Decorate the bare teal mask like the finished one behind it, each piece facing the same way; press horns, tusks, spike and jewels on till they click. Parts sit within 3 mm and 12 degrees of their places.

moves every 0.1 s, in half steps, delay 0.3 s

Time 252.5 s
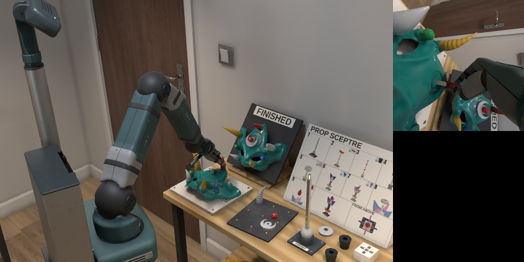C527 R511755680563577512482500598000t514537623i516560625m506545562e461641601

hold
Rt505533483i507466482
Rt501512496i502487496
R502502501t500499500i500501500
Rt500497500i500503500
Rt500496500i500505500
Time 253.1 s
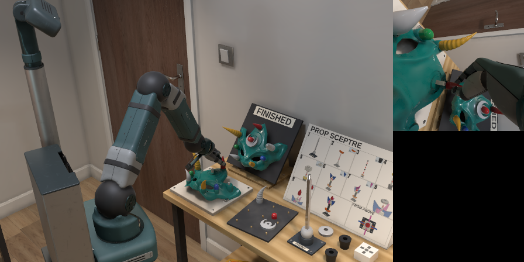C527 R511755680563577512482500598001t514537623i516560625m506545562e461641601

R500502500t501496500i500502500m500500502
R498502499t501496500
R496502499t501503501i500497501m500498511
Rt501504501
Ri500495500
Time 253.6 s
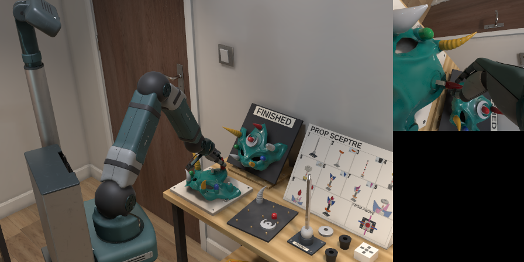C527 R511755680563577512482500598008t514532624i516565625m506545563e461641601

Rt500503500i500493500
Rt501509497i501490497
Rt503525490i504476489m500500498
Rt505538480i507464479m500500497
R498502499t506543475i505459473m500500497
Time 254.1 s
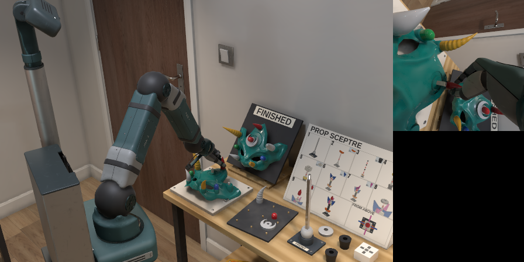C527 R511755680563577512481500598004t515533625i515561626m506543574e461641601

Rt506544472i503457470m500500497
R500506500t508543473m500500497
R503508499t510543474m500500497
R504512501m500500497
R504516501
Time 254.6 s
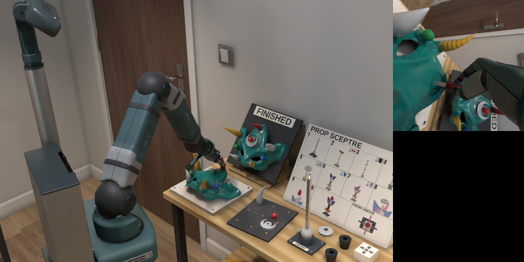C527 R511755680563577512481499598000t513537624i517559625m506543570e461641601

R506520500m500500497
R506524500
R506524500t510542474m500501497
R506526502
R508526502
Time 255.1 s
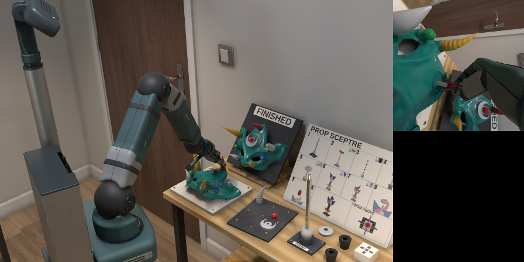C527 R511756680563576513482499598000t511537623i516560625m506543566e461642602

hold
hold
R508528502
hold
R510530503
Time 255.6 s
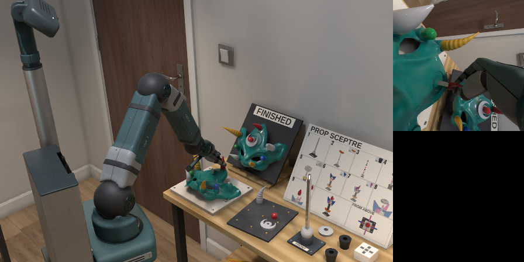C527 R511756680564576513482498598000t510538623i516561625m506544563e462642602

R511530504
R511528506
R508528507
R506528506
R505528504
R506528502
hold
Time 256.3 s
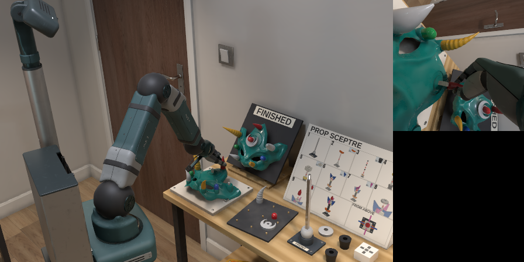C527 R511756680564576513482498598000t510538623i516561625m506544563e462643602

R508528501
R509528499
R510528501
R512528502
R511528504
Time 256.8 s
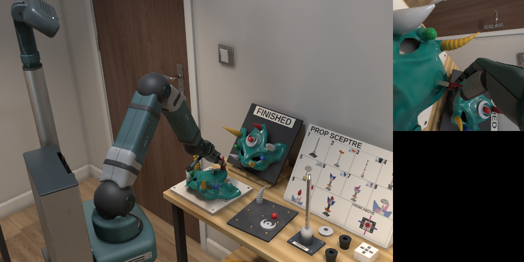C527 R511756680564576513482498598000t510539622i516561625m506544563e462642602

R511528506
hold
hold
R508520502
R506512502
R502506501
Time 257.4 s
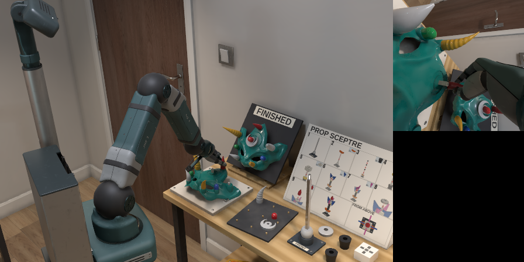C527 R511756680564576513482498598000t510539622i516561625m506544563e462643602

R500500500
R502498501
R503498499
hold
hold
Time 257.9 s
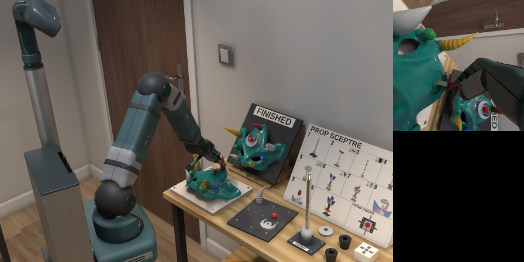C527 R511756680563577512482499598000t511539623i516561625m506544563e461641601

hold
Rt504523490i504474489
R502500501t499500500i500499500
Rt500498500i500502500
Rt500497500i500504500
R503490499499502502500t501491500i500507500m500500502
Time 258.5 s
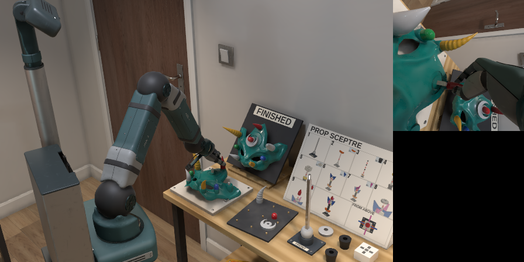C527 R511756680563577512482500598000t512538623i516561625m506544563e461641601

R502480501499506508500t503490501i500507500m500500506
R502478501502516520500t503493501i500501500m500498507
R504484501503524530500t502500501i499499500m500499509
R506488502502532539500t501509499i500492498m500500505
R508488502503538543500t500501500i499497500m500501503
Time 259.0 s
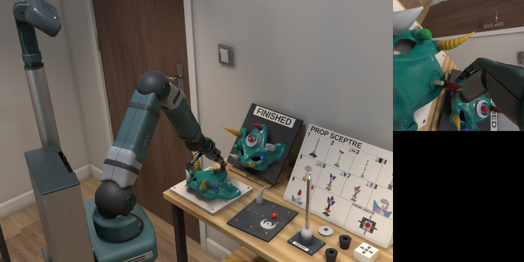C527 R511754680561578511483499599013t513529624i516569626m506544565e460640600

R508488502505542544500t501508498i501492498m500501500
R508490502506544542500t500497501i499501501m500500501
R506494502509546538500
R506498500513548538500t500495501i499503501
R507500498516548535500i500501500
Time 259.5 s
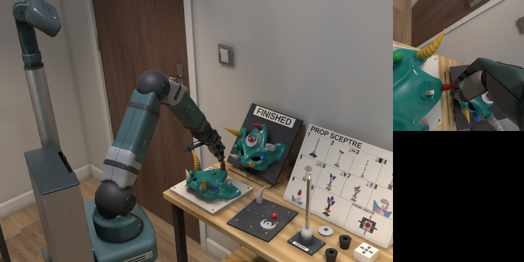C527 R511751680534594499514496599007t515532624i516564625m506544573e461639598

R508500496519548531500
R506502494522548530500
R504502493524548531500
R504504493523546528500
R506506495523542526500t500498500i500502500
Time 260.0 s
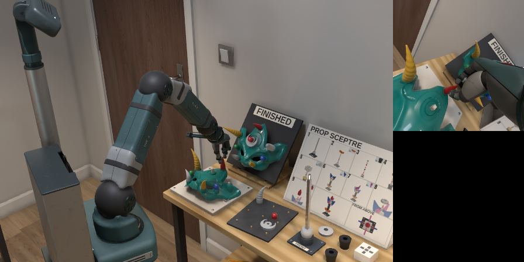C527 R512750680502600504554496584011t515528624i515565625m506543574e463639597

R504510495519534521500
R503514497512524514500t500499500
R501518498506512508500
R501522498
R501516498
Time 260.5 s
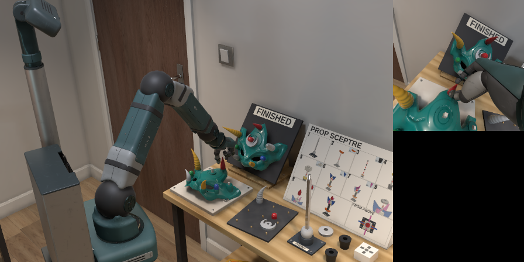C527 R512751680484595526583499556013t515527624i515567625m506543574e464639597

R501506498500500500500
hold
R500500500
hold
hold
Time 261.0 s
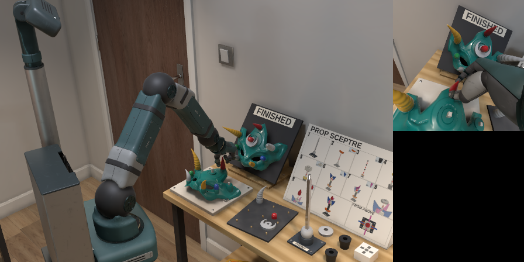C527 R512755679482594529586500551013t515527624i515567625m506543574e465641598

Rt500501500i500499500
R500502500t501508498i501492498m500500499
R498504499t500505500i500495500m499500500
Rt500504500i500497500
Ri500498501m500500501
Rt500503500i500501500
Rt500504500
Rt500502499i500496499
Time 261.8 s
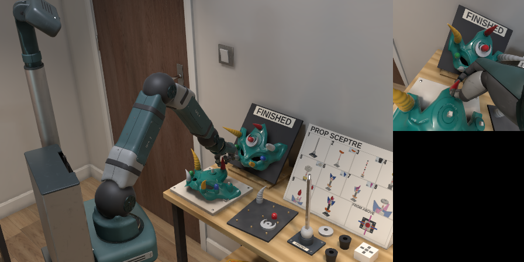C527 R512756680482594529586500552006t515532624i516562625m506543574e465641598

Rt502518493i504478492m500500498
Rt504534483i507463481m500500497
Rt506543474i508457472m500500497
R500504500m500500497
R500510500m500500497
R500516500t507541475i509458472m500500497
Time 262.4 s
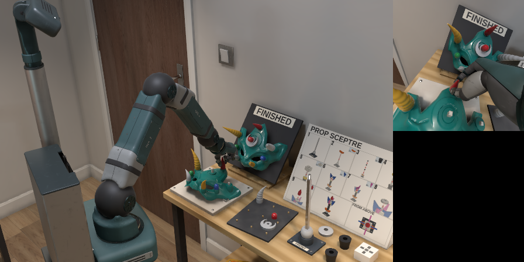C527 R512756679482594529586500552002t516535624i518560625m506543574e465641598

R499520502m500500497
R499524502
R499530502m500500497
R497532501
R497534503m500500497
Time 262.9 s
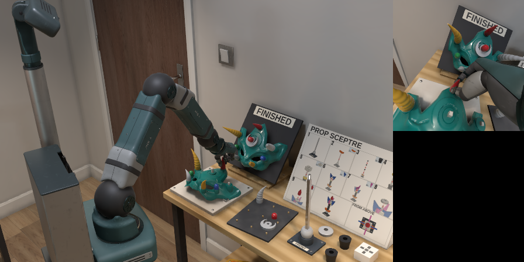C527 R512756680483594530586500552000t515536623i516559625m506544568e466642599

hold
hold
R499524502m500501498
R499514502
R500506500
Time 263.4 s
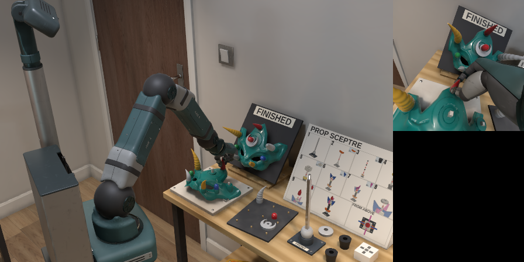C527 R512756680483594531586499551001t515536623i516559625m507544564e466642599

R500500500
R500496500
R500494500
hold
hold
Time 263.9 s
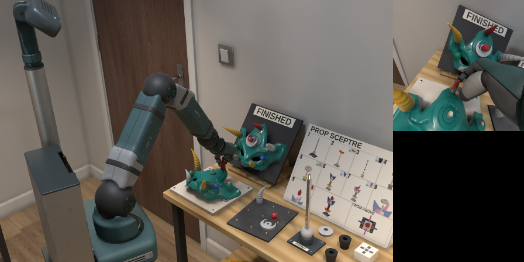C527 R512756680482594529586500552001t515536623i516559625m507545563e465641598

R500498500t503523490i504476489
R500500500t501500500i500500501
Rt500498500i499502500
Rt500497500i499504500
Rt500493500i499506499m500500502
Rt500493501i499507500m500499507
R498500499t500495501i499503500m500500507
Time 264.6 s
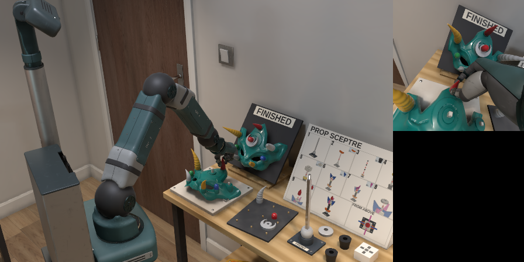C527 R512756680482594529586500551004t515533624i516561626m507545562e465641598

R501482496m500500503
R505462491t501495500i500504500m500500502
R512452476499500496500t501488500i500512500m500500502
R518458457494496492500t500489500
R529484434490492486500m500500504
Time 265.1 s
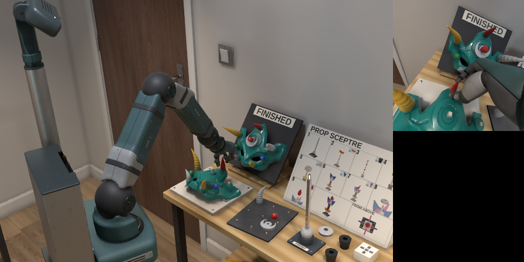C527 R512753679482594529586500551015t515526624i515567625m507544569e465641598

R538510413483488480500
R544528403481484479500
R545532399479484479500
R545532397478484478500
R545532397478484478500
